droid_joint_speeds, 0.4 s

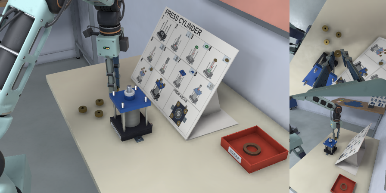R joints -27 33 34 90 -21 63 -90, 363 414 898, 1 0 -100, 40 92 1, 27. Torso joints 246. Base. Camera 256 -566 1474, 17 83 -54, 98 -21 -1

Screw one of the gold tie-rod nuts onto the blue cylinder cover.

[0.41, -0.39, 0.25, 0.04, 0.18, 0.35, -0.83, 1.00, 0.000, 0.000, 0.000, 0.000]
